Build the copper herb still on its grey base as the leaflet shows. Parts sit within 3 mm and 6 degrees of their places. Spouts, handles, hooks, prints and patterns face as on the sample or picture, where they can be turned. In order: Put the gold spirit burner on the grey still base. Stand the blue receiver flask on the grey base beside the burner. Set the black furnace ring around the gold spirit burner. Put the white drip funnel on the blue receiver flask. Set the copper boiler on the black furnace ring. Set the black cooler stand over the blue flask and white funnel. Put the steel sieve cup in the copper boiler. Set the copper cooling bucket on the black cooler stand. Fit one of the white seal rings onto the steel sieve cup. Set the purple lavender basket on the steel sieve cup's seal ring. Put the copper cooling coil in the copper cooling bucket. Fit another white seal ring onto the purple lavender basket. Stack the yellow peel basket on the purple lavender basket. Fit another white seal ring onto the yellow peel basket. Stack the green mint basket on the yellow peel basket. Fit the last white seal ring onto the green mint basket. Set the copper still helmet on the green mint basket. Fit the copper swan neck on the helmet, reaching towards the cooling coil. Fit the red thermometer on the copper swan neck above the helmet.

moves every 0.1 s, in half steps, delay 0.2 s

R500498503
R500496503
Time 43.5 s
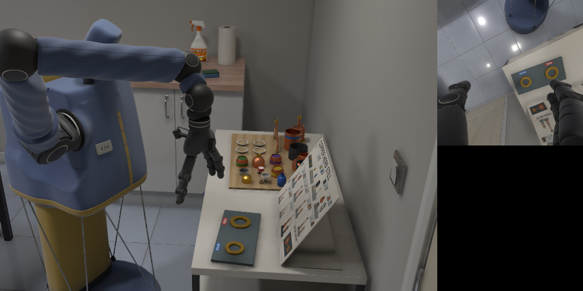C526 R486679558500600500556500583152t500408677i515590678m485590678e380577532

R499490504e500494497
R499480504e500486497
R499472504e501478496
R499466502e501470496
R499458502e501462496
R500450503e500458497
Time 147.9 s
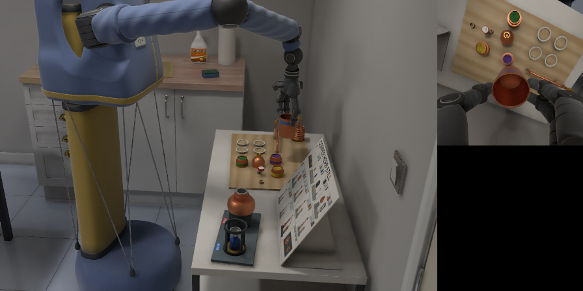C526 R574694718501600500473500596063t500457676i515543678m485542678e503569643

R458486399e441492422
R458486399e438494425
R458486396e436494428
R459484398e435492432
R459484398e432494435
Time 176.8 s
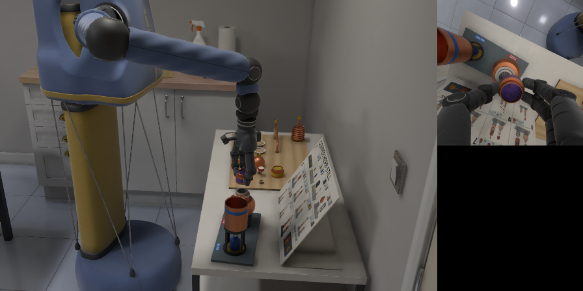C526 R521700606499600501474498596042t500468676i515532678m485532678e424578580

R497512500
hold
hold
hold
hold
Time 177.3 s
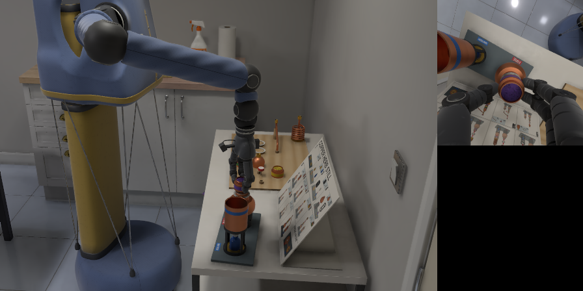C526 R520704603499600501474499596042t500468676i515532678m485532678e423580579

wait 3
R500504503
R500510503
R499516504
R499516504
R499512502
R499506502
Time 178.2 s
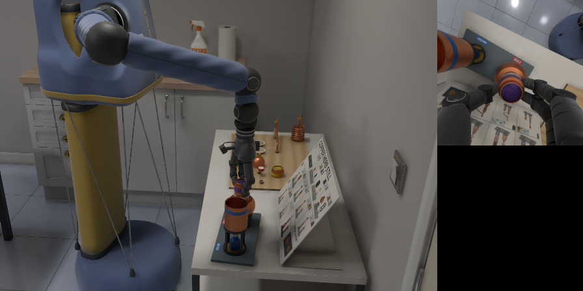C526 R520707603498600501474499596042t500468676i515532678m485532678e424582579

R497502503
hold
hold
hold
Rt500507499i500494499m500495499
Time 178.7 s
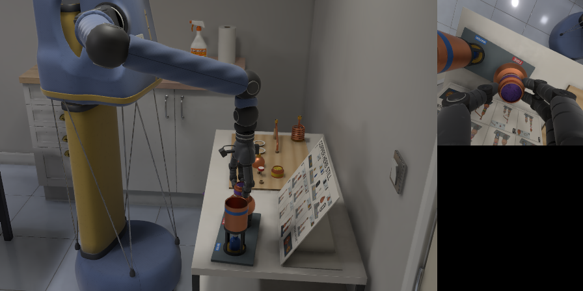C526 R520709603499600501474499596045t500466677i515533678m485533678e424582579

Rt500499500i500499500m500499500
Rt500499500i500502500m500501500
Rt500498500i500503500m500503500
Rt500497500i500504500m500504500
Rt500492500i500507500m500508500
Rm500506500
Ri500504500
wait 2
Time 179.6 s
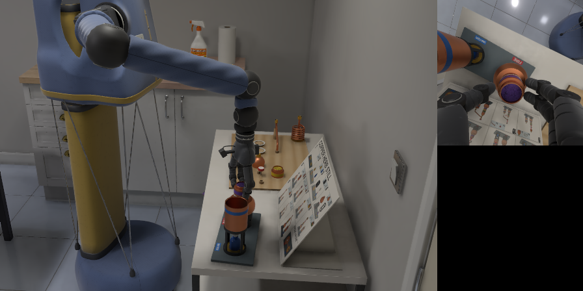C526 R520709603499600501474499596060t500458677i515541678m485540678e424582579

R500490503
R500480503
R500468503
R497456503
R497456503
R499468502e499488502
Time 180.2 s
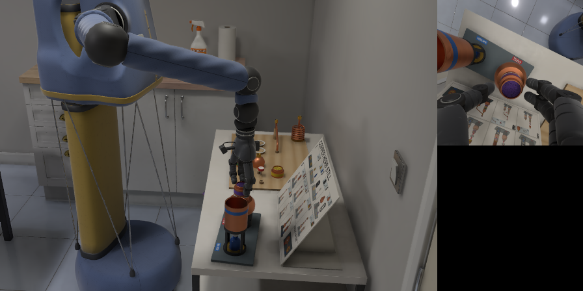C526 R520703603499600501474499596060t500458677i515541678m485540678e423580579

R499484502502500501500e502494501
R500492503e506496502
Re504502501
hold
hold
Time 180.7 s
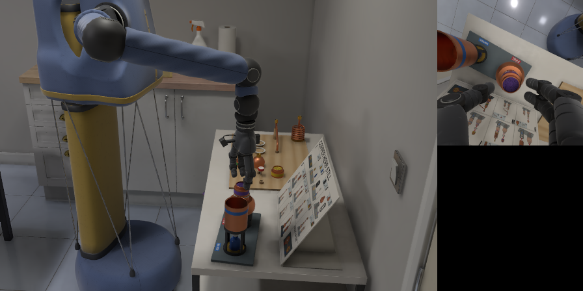C526 R520699603498600502474498596060t500458677i515541678m485540678e423578579

hold
R501488508t500508500i500491500m500492500
R505480518t500512500i500488500m500488500
R517474541t500512500i500488500m500488500
R527478566i500494500m500494500
R535484587t500504499i500497499e561492522
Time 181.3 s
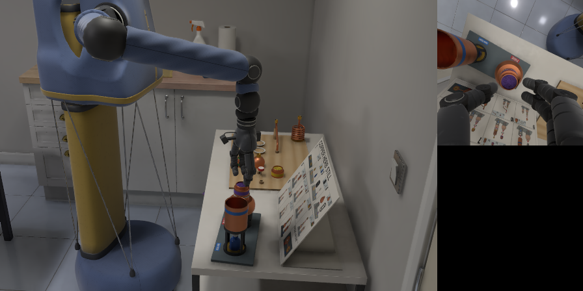C526 R522696607499600501474498596040t500468677i515531678m485530678e425577580

R542494598t500503500i500497500m500497500e568490525
R544498602t500503500i500498500m500498500e573492529
R542500604t500507498i500494499m500495499
R542500604t500501500i500499500m500499500
R541502602t500505499i500495499m500495499
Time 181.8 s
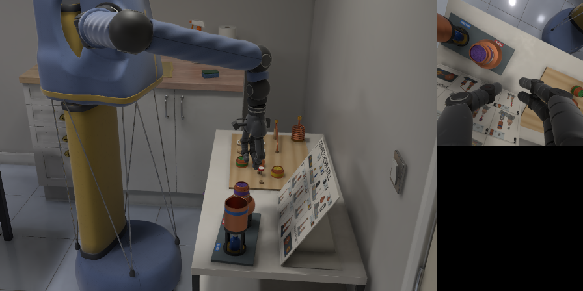C526 R533695631498600501474499596029t500474676i515526678m485526678e443574587

R541502602t500499502i500500501m500499501e578504542
R544502602t500503500i500497500m500498500e577496546
R544502602t500498501i500501501m500501501
R542502604i500501500
R541500602
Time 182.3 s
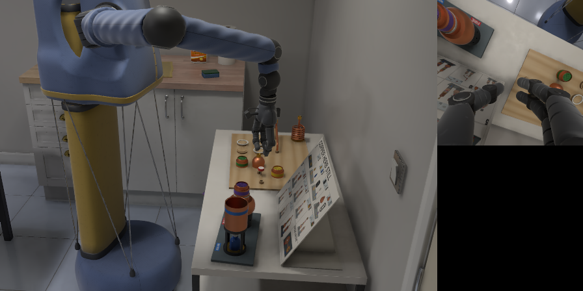C526 R545697658498600501474499596023t500477676i515523678m485523678e464574600

R542500601498500499500e575504560
R544502602t500499500e572504560
R542502604e571508565
R542502601e568510568
R544502602e566510571
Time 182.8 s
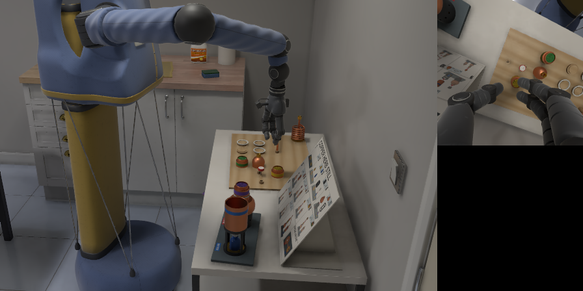C526 R557698684498600500474500597027t500475677i515524678m485524678e485575616

R544500602e561512570
R541502602e560514574
R541502602e560494587
R544502602500500497500e556480594
R544500602e551488593
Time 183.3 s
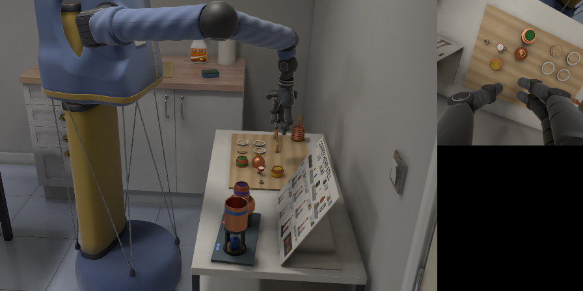C526 R569699711498600500474499597027t500474677i515524678m485524678e502575638

R541502602e548510588
R542502601e545518588
R542502601e543516594
R544502602
R544502602
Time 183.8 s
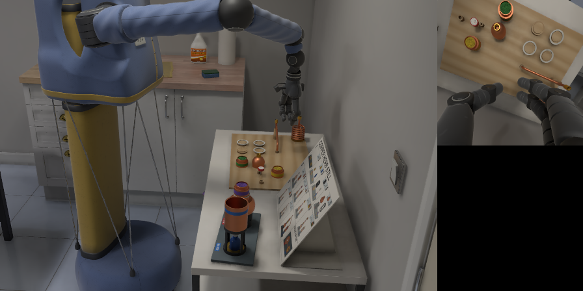C526 R581700738499600500474500597027t500474677i515524678m485524678e515575663

R542502604
R541502602
R541508599e526522610
R539514592500500497500e521524609
R532518576e516530591
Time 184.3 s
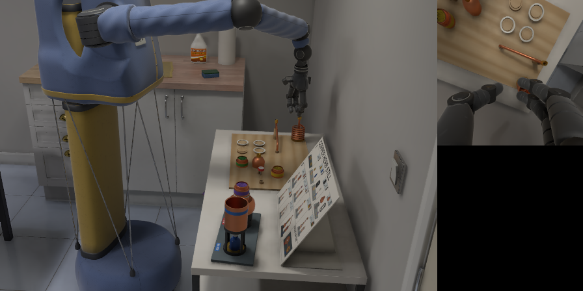C526 R593702764498600500474500597027t500474677i515524678m485524678e523580691

R522522554e510530565
R510518528
R502512510
hold
hold
